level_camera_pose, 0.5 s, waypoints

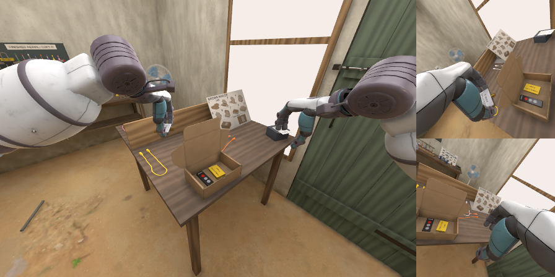R 267 250 435, -4 97 25, -16 -25 95, 65, tips 21 15 153, 30 101 154, 6 100 155. L -151 238 474, 0 99 13, -4 13 -99, 50, tips 22 -21 153, 30 -91 155, 6 -91 154. Base. Head 0 31. Camera 1413, 0 52 85, 100 0 0
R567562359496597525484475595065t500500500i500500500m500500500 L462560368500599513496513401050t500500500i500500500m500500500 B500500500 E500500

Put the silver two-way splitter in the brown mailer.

R567562359495597525484475595065 L462560368500599513496513401035t501482497i500511498m500507498 B505455531
